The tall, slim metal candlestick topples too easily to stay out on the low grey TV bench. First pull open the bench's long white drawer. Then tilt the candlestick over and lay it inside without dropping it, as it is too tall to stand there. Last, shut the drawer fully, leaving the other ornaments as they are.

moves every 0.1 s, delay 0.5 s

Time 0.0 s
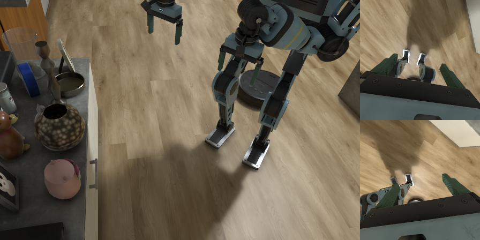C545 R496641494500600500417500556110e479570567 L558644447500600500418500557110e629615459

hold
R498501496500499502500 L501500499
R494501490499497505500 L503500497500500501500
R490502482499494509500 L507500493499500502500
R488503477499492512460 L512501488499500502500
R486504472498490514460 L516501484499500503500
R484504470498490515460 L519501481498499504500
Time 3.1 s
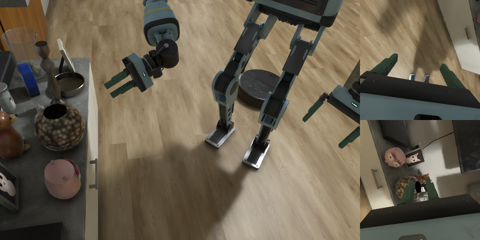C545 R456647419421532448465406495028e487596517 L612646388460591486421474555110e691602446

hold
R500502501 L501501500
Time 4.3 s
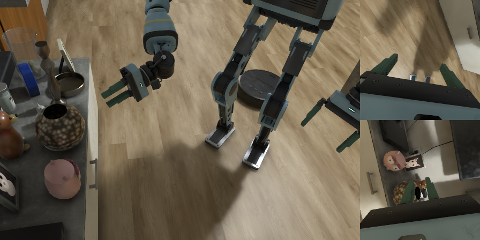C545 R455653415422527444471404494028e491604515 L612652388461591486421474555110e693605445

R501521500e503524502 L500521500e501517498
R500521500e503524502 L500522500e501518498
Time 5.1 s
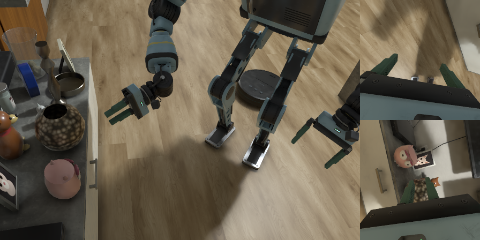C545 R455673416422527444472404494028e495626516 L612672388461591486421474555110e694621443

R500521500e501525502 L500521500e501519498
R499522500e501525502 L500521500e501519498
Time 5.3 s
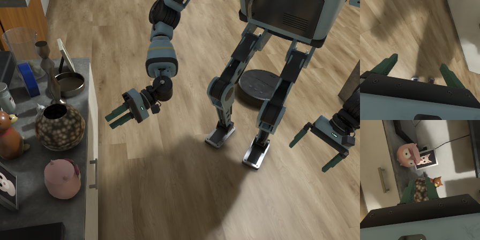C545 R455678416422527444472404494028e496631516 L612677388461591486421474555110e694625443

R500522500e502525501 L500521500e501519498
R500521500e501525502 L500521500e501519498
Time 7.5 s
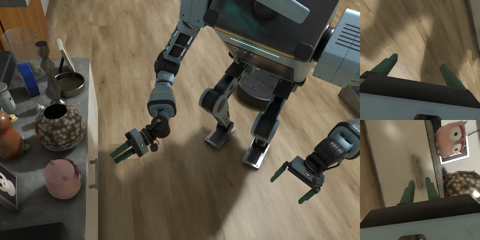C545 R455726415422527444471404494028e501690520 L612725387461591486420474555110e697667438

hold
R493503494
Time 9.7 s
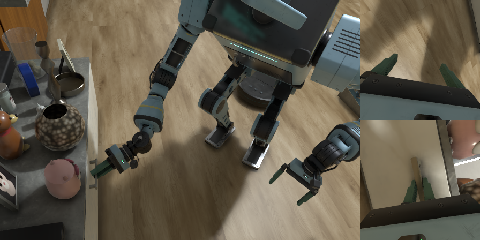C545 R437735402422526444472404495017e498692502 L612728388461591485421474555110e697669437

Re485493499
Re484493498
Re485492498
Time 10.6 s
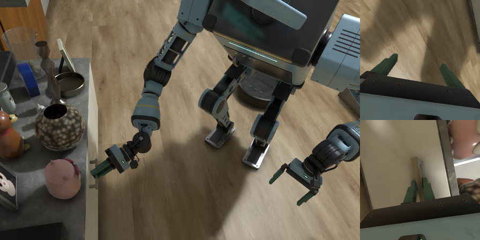C545 R437735402421526444472404495017e491688502 L612728388461591485421474555110e697669437

R543501510
R545501511
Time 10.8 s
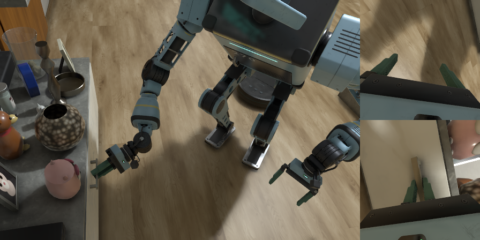C545 R438735402421526444472404495017e489687502 L612728387461591486421474555110e697669437

R545501511
R544501510
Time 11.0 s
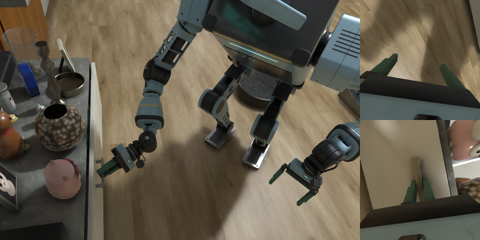C545 R444735403421526444472404495017e490688504 L612728387461591486421474555110e697669437

R544501510
R545501510e518506507
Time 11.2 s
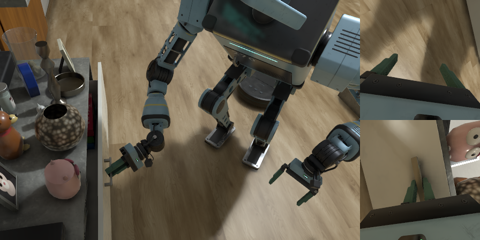C545 R450735405421526444472404495017e493690506 L612728387461591486421474555110e697669437

R545501511
R543501510
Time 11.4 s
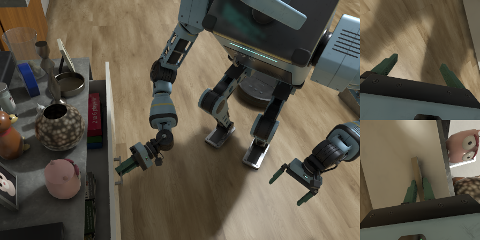C545 R461735407421526444472404495017e497692508 L612728387461591486421474555110e697669437

R541501509
R536501508
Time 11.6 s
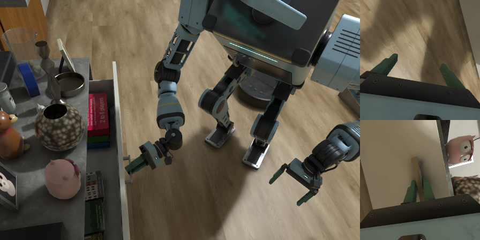C545 R470735408421526444472404495017e501693510 L612728387461591486421474555110e697669437

R530501507e509502500
R522501505e502500497
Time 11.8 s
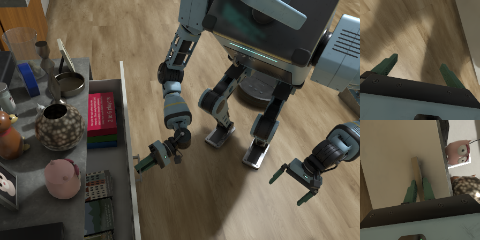C545 R479735410421526444472404495017e505694511 L612728387461591486421474555110e697669437

R515501503e500500497
R508501502
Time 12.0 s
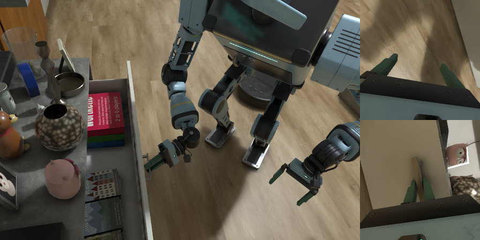C545 R487735412421526444472404495017e509696512 L612728388461591485421474555110e697669437

hold
hold
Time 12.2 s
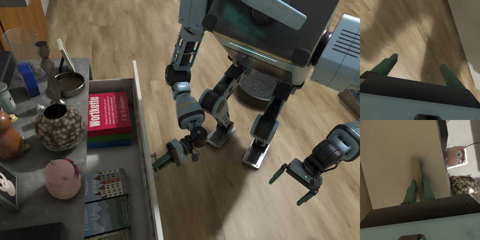C545 R493735413421526444472404495017e513697513 L612728388461591485421474555110e697669437

R502501500500500499515
hold
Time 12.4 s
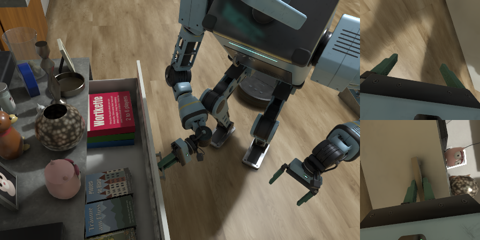C545 R498735414421526444472404495017e513697512 L612728387461591485421474555110e697669437

hold
hold
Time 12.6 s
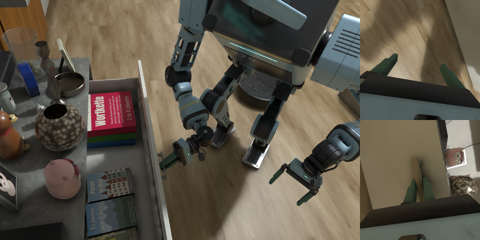C545 R499735414421526444472404495017e513697512 L612728387461591485421474555110e697669437

hold
R500500500e488498493
Re479495487
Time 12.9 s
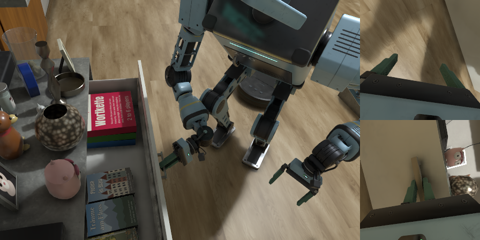C545 R500735414421526444472404495022e513697512 L612728387461591485421474555110e697669437

Re477494484
Re479493483
R499500500500500500500e480492483
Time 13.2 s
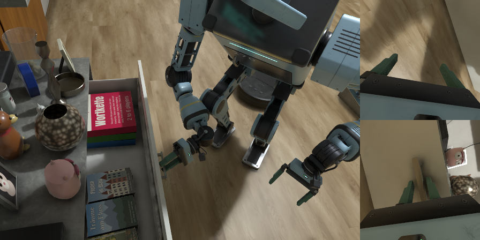C545 R500735414421526444471404495032e514697512 L612728388461591485421474555110e697669437

Re481492482
Re483492481
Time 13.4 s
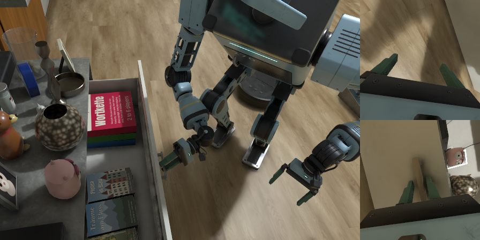C545 R500735414422526444471404495032e512696511 L612728388461591485421474555110e697669437

R502499500e486492483
R509494505499501500500e495497491
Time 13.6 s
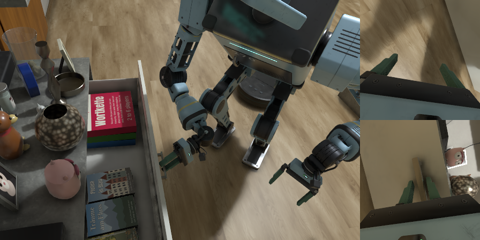C545 R500735414422526444472404495032e507695508 L612728388461591485421474555110e697669437

R516487509497502499500e504502499
R521475509493505498500e512505503
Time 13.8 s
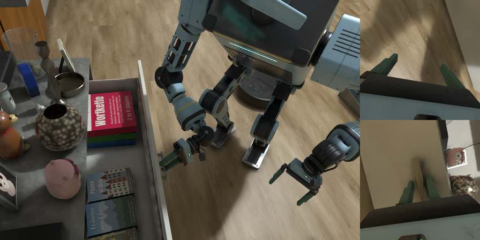C545 R500735414422526444472404495032e502693504 L612728388461591486421474555110e697669437

R519464506489508497500e517507504
R509459505487510496500e517508510
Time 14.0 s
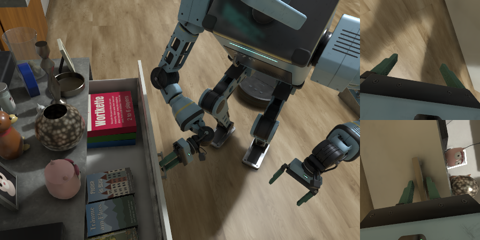C545 R500735414422526444472404495032e498692501 L612728387461591485421474555110e697669437

R495460506485510495500e515507517
R482463511484509495500e510505528
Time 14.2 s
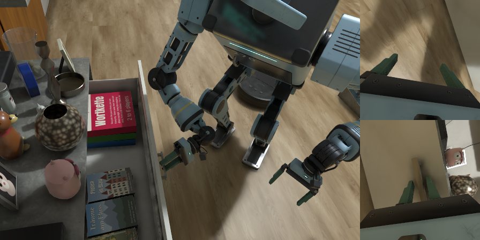C545 R501734415421526444472404496032e496691498 L612728387461591485421474555110e697669437

R472466517483508496540e504502535
R464469522483507496540e490497534
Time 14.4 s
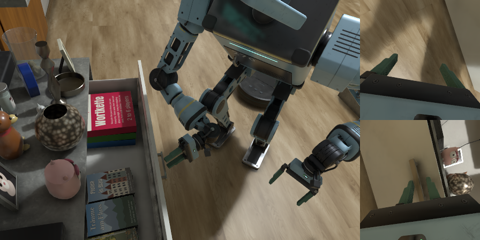C545 R506729417420524445470404501032e498692499 L612728388461591485421474555110e697669437

R459473526484506496540e476491531
R457477527485505496534e470486530
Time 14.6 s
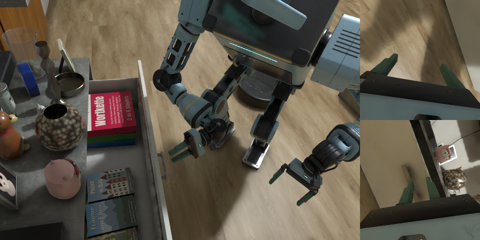C545 R509720418417521449468406512032e502693501 L612728387461591486421474555110e697669437

R456479527486504497500e470482530
R455481528486504497500e470479531
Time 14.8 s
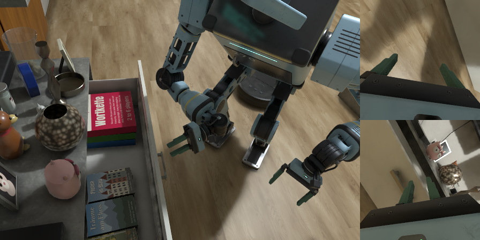C545 R505712420414519453466410526032e505694506 L612728387461591485421474555110e697669437

R456483528486504496500e471476530
R455485527485505496500e473474529
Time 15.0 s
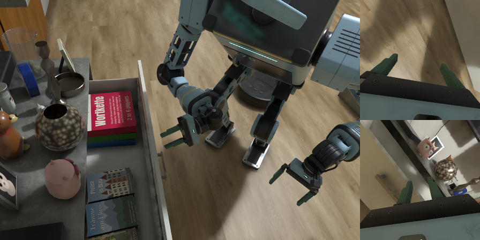C545 R498705425412515455465415539046e504694514 L612728387461591485421474555110e697669437

R453486527484505496500e474472527
R453487526484506496500e477472524
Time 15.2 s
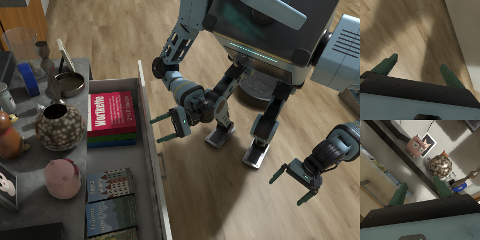C545 R489700431411513457464421550075e497691520 L612728388461591486421474555110e697669437

R452488525484507496500e479471522
R453490523484507496500e481471519
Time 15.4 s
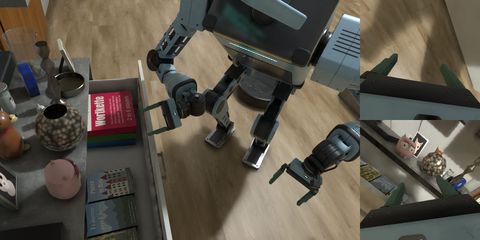C545 R479696438410510458464427559080e491686528 L612728388461591486421474555110e697669437

R451490524484506496500e482469518
R452490524484506496500e482467517
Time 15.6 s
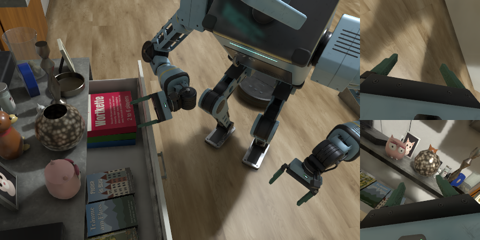C545 R470692444409508460465436568080e485680535 L612728388461591486421474555110e697669437

R452489525484506495500e482464515
R454488527484506495500e483462514
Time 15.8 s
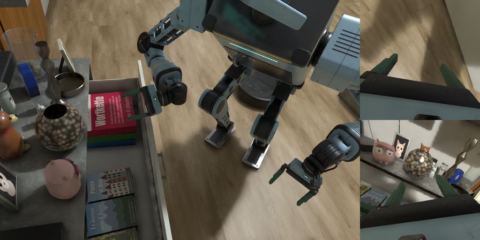C545 R460689451407506463466445577080e480674540 L612728387461591486421474555110e697669437

R456488528484506496500e485462512
R458490525485506496500e487465507
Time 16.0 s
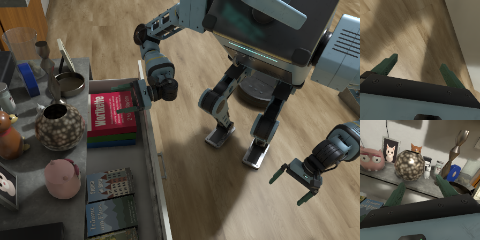C545 R449687456406504467469456584080e476668545 L612728388461591485421474555110e697669437

R461492520487505496500
R469494511492503498500
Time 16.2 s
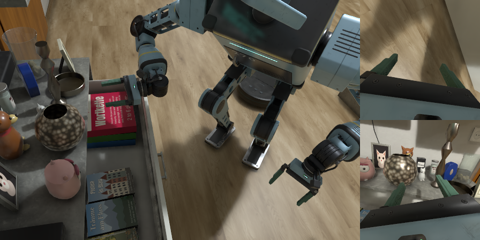C545 R439685462404502471472468590080e472660549 L612728387461591485421474555110e697669437

R479497504496502499500
R490500501
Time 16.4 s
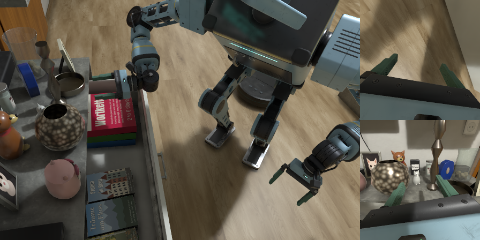C545 R429682468403502475475480595080e469652552 L612728387461591485421474555110e697669437

R497500500
hold
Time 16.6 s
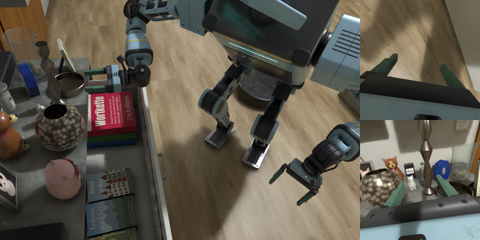C545 R420680474402502479479492597080e466644554 L612728388461591485421474555110e697669437

R500500500
R498500500
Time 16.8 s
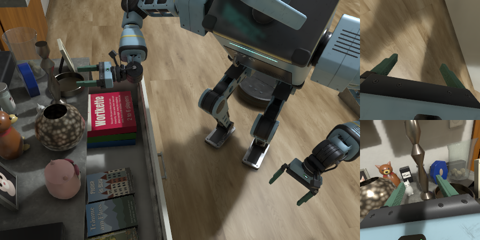C545 R413679477402502481481499598080e464639554 L612728388461591485421474555110e697669437

R490500497
R481500495
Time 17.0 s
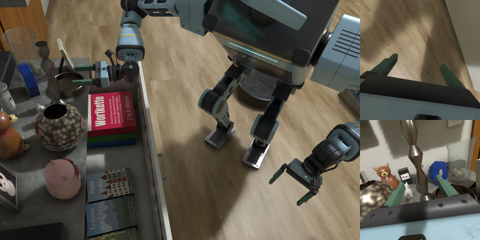C545 R411679478402502482482501598080e464639554 L612728388461591486421474555110e697669437

R474501493
R471501492500500500484
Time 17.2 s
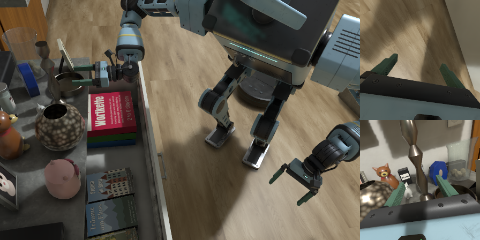C545 R410679478402502482482500598080e464639554 L612728387461591485421474555110e697669437

R472501493
R475501494500499499500
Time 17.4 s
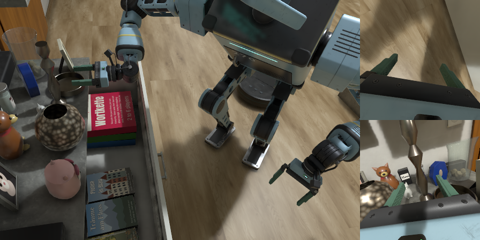C545 R410679478402502482482500598080e464639554 L612728387461591485421474555110e697669437

R479500494
R482500495
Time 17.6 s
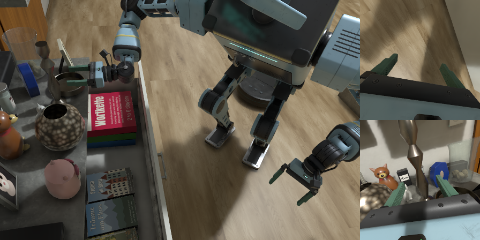C545 R405679477402502482482500598080e464639554 L612728387461591485421474555110e697669437

R484500496e498503494
R487500497
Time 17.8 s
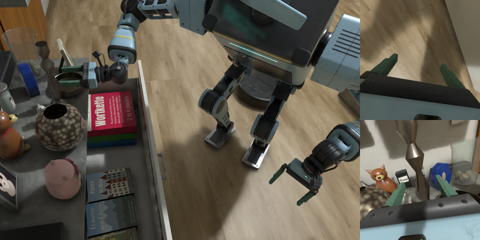C545 R398679475402502482482500598070e464642552 L612728387461591485421474555110e697669437

R493500498
hold
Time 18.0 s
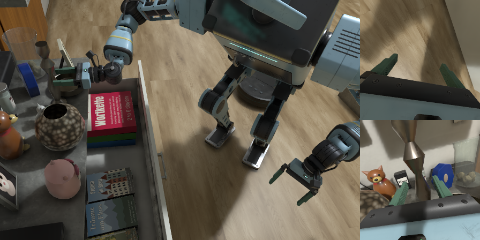C545 R393679474402502482482500598064e464643551 L612728388461591485421474555110e697669437

R500500500
R500500500500500500460
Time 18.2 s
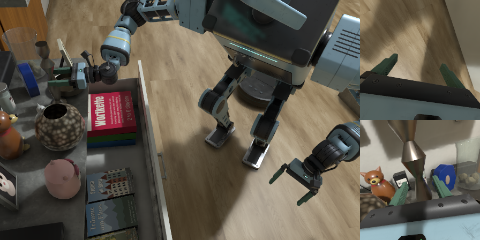C545 R390679473402502481481500598064e463645550 L612728387461591485421474555110e697669437

R500500500500500500460
R500500500500500500460
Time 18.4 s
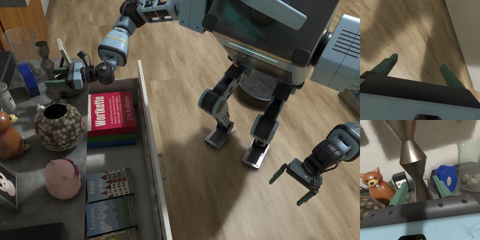C545 R386679473402502481481500598064e463645549 L612728388461591486421474555110e697669437

R500500500500500500460
R500500500500500500464
hold
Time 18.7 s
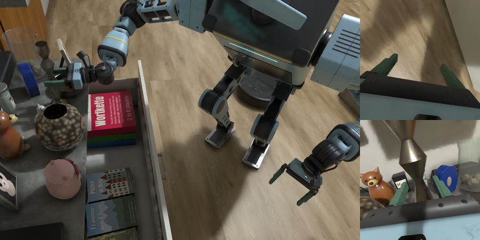C545 R386679473402502481481500598064e463645549 L612728387461591485421474555110e697669437

hold
hold
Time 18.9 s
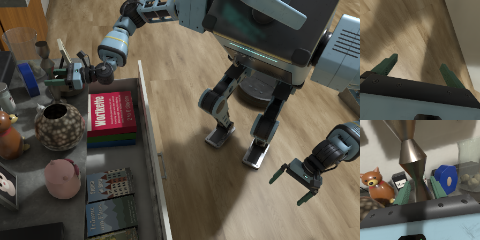C545 R386679473402503481481500598043e463645549 L612728387461591485421474555110e697669437

R503492499500501499500
R506484498499502498500
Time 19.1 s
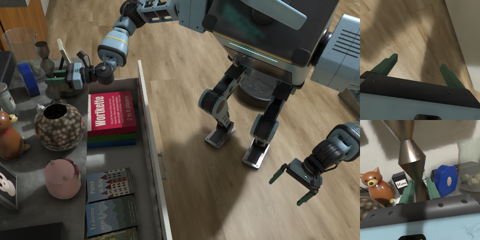C545 R386679473402502481481501598031e463645549 L612728387461591485421474555110e697669437

R511480496498503496500
R519483494497504494500
R527486492495506491500
R532491491494507489500e500508494
